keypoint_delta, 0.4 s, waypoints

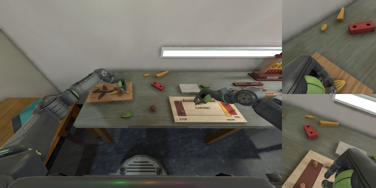R 335 462 338, -38 93 -2, -4 1 100, 0, tips 15 38 124, 16 56 126, 6 43 74, -10 40 66, -21 39 60. L -127 535 511, 33 91 -26, -42 -10 -90, 0, tips 15 -38 125, 16 -55 125, 6 -43 75, -10 -40 66, -21 -39 60. Base. Head 0 49. Camera 1328, 0 75 66, 100 0 0

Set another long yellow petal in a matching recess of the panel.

R500499498t500500500i500500500m500500500r500500500l500500499 L499526494500500500500500500t500500500i500498501m500500500r500500500l500500500 B500500500 E500496
